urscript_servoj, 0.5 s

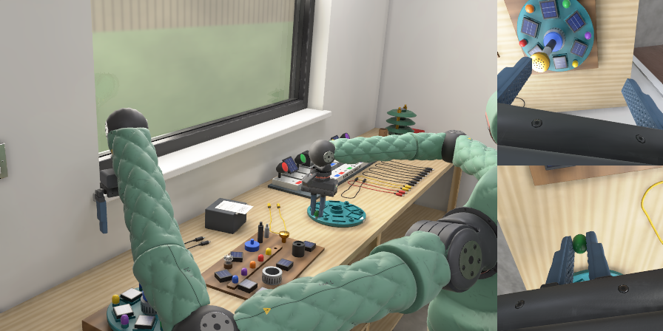R joints 90 33 -89 108 90 -90 135, 719 -30 99, 1 0 -100, 87 50 1, 16. L joints -15 87 42 105 94 -117 14, 546 714 310, 0 0 -100, 0 100 0, 110. Torso joints 557. Base. Camera -464 1154 804, 76 -57 -31, -59 -81 4
servoj([1.5727, 0.5784, -1.5602, 1.8860, 1.5623, -1.5703, 2.3593]) # right
rq_move(217) # right
servoj([-0.2611, 1.5212, 0.7343, 1.8273, 1.6421, -2.0341, 0.2494]) # left
rq_move(0) # left
set_torso([0.557])
set_base([0.000, 0.000, 0.0000])

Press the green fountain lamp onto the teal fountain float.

servoj([1.5577, 0.7836, -1.5663, 1.9347, 1.5498, -1.5610, 2.2033]) # right
rq_move(254) # right
servoj([-0.2610, 1.5233, 0.7339, 1.8236, 1.6432, -2.0344, 0.2474]) # left
set_torso([0.554])
set_base([0.000, 0.000, -0.0002])
